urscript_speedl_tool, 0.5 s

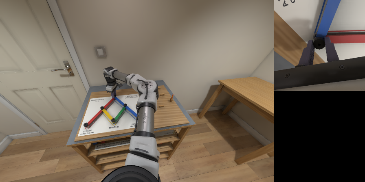R -196 519 595, 0 100 0, -25 0 -97, 25. Base. Camera 1371, 0 62 79, 100 0 0

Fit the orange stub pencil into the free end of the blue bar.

speedl(in_tool([0.000, 0.000, -0.005, 0.00, -0.01, 0.00]), a=5)
rq_move(172)
set_base([0.000, 0.000, 0.000])
